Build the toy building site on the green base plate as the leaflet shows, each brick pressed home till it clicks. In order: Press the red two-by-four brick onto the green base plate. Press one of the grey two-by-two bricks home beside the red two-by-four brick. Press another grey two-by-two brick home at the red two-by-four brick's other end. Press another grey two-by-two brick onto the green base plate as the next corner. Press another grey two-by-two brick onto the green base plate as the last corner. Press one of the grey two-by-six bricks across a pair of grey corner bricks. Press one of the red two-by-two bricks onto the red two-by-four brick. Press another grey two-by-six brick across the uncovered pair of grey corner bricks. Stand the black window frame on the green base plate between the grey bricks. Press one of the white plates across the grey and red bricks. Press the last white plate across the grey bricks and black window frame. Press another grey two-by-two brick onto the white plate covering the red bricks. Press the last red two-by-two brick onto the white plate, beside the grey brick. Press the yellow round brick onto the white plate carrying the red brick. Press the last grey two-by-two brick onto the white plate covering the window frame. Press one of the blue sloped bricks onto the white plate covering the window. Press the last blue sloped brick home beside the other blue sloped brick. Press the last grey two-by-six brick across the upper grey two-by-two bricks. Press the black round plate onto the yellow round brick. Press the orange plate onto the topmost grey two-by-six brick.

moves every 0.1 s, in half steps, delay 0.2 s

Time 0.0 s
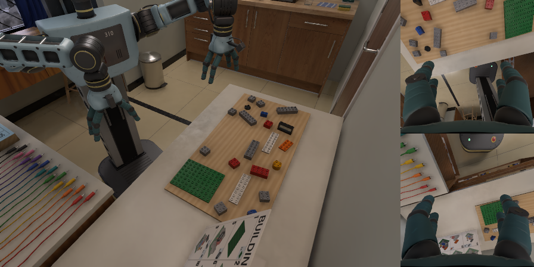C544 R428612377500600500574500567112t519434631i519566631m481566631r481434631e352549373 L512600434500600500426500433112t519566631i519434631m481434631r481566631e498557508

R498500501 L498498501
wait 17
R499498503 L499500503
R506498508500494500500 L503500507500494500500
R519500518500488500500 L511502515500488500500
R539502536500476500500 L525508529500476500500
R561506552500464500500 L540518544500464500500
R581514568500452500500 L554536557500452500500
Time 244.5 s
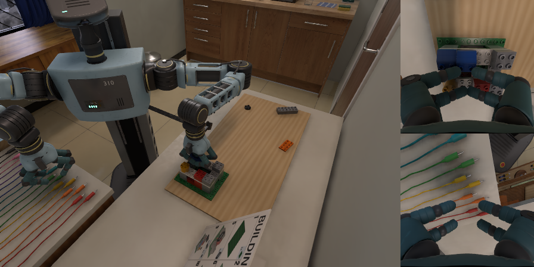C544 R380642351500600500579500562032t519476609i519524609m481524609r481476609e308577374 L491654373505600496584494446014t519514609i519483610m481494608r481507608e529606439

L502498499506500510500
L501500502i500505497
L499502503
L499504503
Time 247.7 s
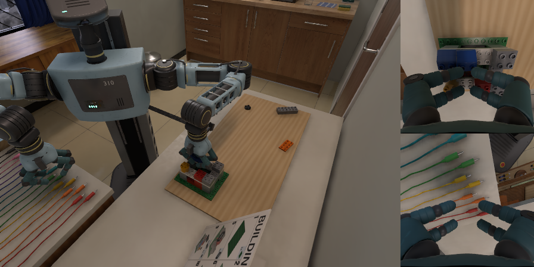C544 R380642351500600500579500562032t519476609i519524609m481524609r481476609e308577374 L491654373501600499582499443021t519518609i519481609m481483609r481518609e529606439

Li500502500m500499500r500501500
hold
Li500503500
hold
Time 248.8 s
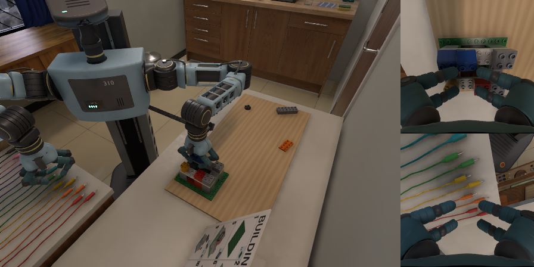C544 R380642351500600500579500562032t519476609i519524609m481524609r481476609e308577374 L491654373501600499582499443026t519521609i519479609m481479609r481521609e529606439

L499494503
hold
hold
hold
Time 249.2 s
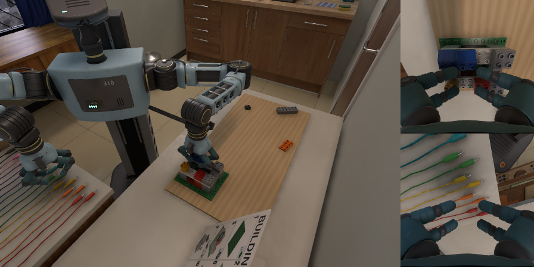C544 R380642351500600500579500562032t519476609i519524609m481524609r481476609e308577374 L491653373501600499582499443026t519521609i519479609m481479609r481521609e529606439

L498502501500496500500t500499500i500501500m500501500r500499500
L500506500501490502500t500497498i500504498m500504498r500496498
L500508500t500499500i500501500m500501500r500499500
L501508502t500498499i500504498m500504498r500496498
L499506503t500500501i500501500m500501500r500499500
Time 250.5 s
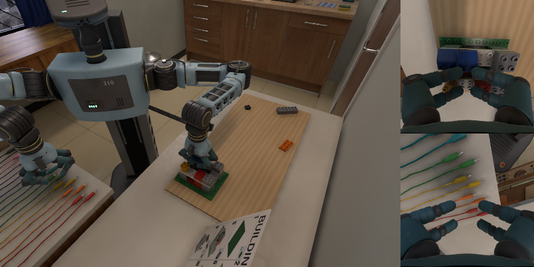C544 R380642351500600500579500562032t519476609i519524609m481524609r481476609e308577374 L491655373500600500585500447010t519512609i519486609m481488609r481512609e529606439

Lt500496500m500505500r500495500
Lt500496501m500505500r500495500
Lt500500501i500501500m500501499r500499499
Lt500499499i500504498m500503497r500497497
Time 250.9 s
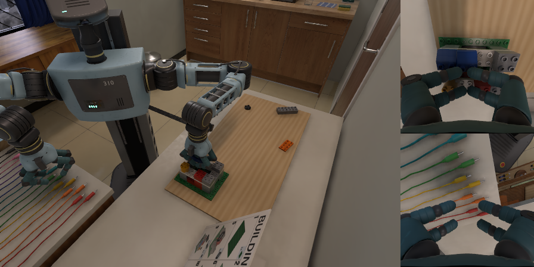C544 R380642351500600500579500562032t519476609i519524609m481524609r481476609e308577374 L491655373500600500585500447005t519506608i519485608m481493609r481507609e529606439

hold
L501498502t500499499i500505499m500504498r500496498
L501494502i500504499
L500492500
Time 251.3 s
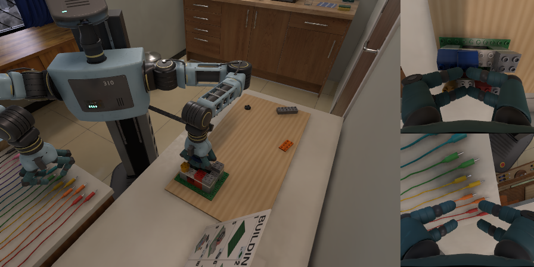C544 R380642351500600500579500562032t519476609i519524609m481524609r481476609e308577374 L491655373500600500585500447002t519506607i519487607m481494608r481506608e529606439

L498490501
L498492501t500499500
hold
Li500501500
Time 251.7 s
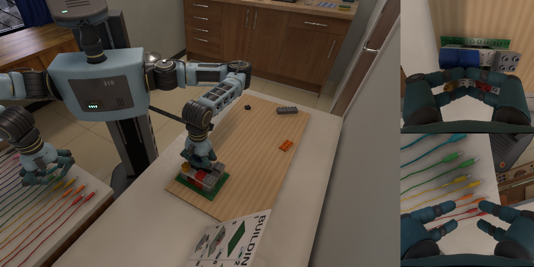C544 R380642351500600500579500562032t519476609i519524609m481524609r481476609e308577374 L491654373500600500585500447000t519505607i519490607m481494609r481506609e529606439

Lm500504498r500496498
hold
Li500501500
Lt500499500
Lm500503497r500497497
L497500503
L495500504i500502499
L496502506
L495502504
L497504503i500500501m500501499r500499499
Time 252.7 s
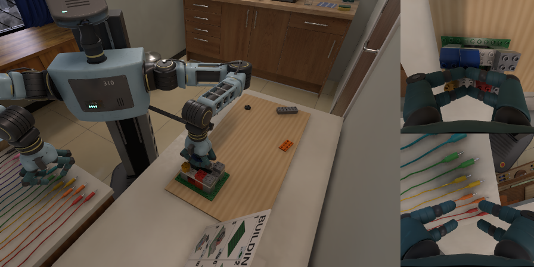C544 R380642351500600500579500562032t519476609i519524609m481524609r481476609e308577374 L491654373500600500585500447000t519504608i519490607m481494609r481506609e529606439

Li500500501
L499504503i500499500
Li500500499
Li500502499m500503498r500497498
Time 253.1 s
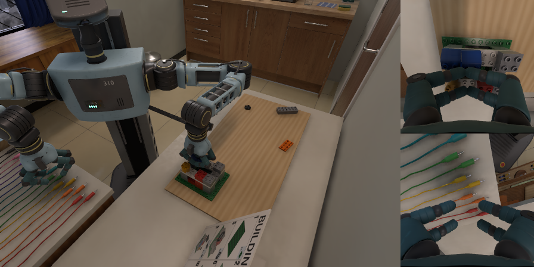C544 R380642351500600500579500562032t519476609i519524609m481524609r481476609e308577374 L491655373500600500585500447000t519504608i519490608m481493609r481506609e529606439

Li500502499
hold
Lm500502498r500498498
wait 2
L498498501
L498496501
L498492501
L499488503i500501500m500500499r500500499
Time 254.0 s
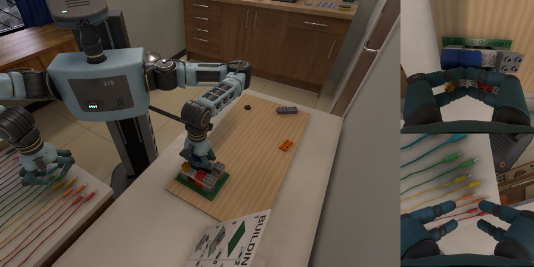C544 R380642351500600500579500562032t519476609i519524609m481524609r481476609e308577374 L491655373500600500585500447000t519504607i519490608m481493608r481506608e529606439

L499484503i500501500
L502482504t500501500i500500499
L506482508t500504501i500497500m500497500r500503500
L513484516t500511501i500493501m500489501r500511501
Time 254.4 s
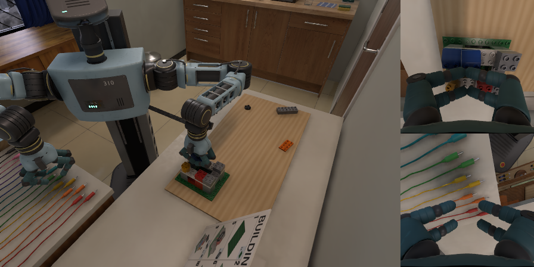C544 R380642351500600500579500562032t519476609i519524609m481524609r481476609e308577374 L491653373500600500585500447000t519504608i519490608m481493608r481507608e529606439

L522488527t500515501i500490501m500485501r500516501
L528492536
L530494541t500507500r500508500
L528496540m500497500r500503500
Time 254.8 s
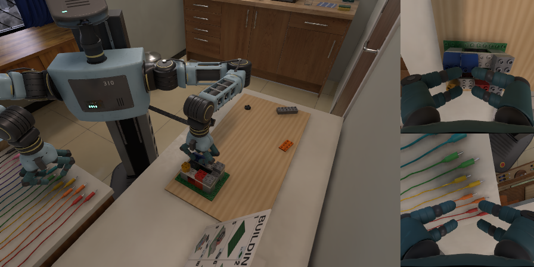C544 R380642351500600500579500562032t519476609i519524609m481524609r481476609e308577374 L494651376500600500585500447020t519518609i519482609m481480609r481520609e529606444

L522498532
L514498522m500501500r500499500
L508500514m500501500
hold
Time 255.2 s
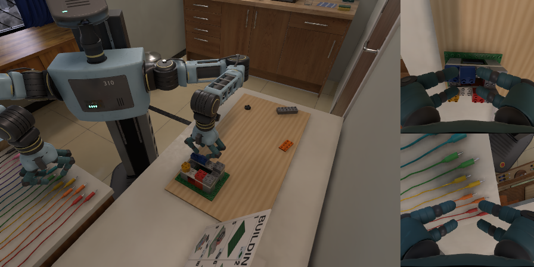C544 R380642351500600500579500562032t519476609i519524609m481524609r481476609e308577374 L497651381500600500585500447025t519521609i519480609m481478609r481522609e529605451

Lm500501500r500499500
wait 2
L498498501
L497498499
L492500492
L486504482500502500500
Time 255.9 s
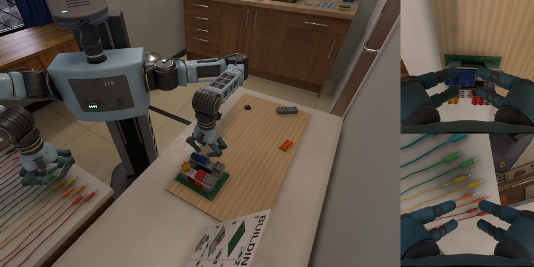C544 R380642351500600500579500562032t519476609i519524609m481524609r481476609e308577374 L498651382500600500585500447025t519521609i519480609m481479609r481521609e528605452

L479506470
L474508463500504500500
L472510460
L474508463
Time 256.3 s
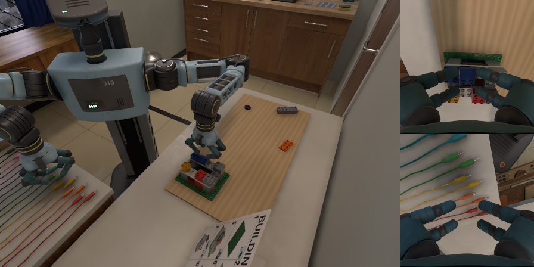C544 R380642351500600500579500562032t519476609i519524609m481524609r481476609e308577374 L496652379500600500584500446025t519521609i519480609m481479609r481521609e529605447

L479508470499502498500r500499500
L483506479
hold
L494506496
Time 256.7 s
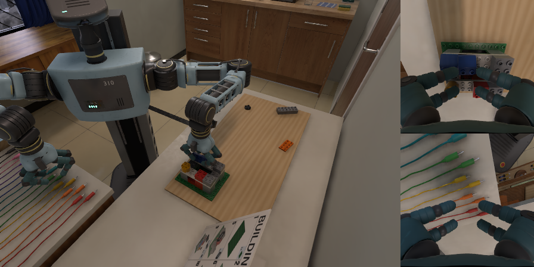C544 R380642351500600500579500562032t519476609i519524609m481524609r481476609e308577374 L493653374500600500584500445025t519521609i519480609m481479609r481521609e529606440

L497506499
L498508501t500495500i500505500m500505500r500495500
L498508501
L499508503t500495500m500505500r500495500
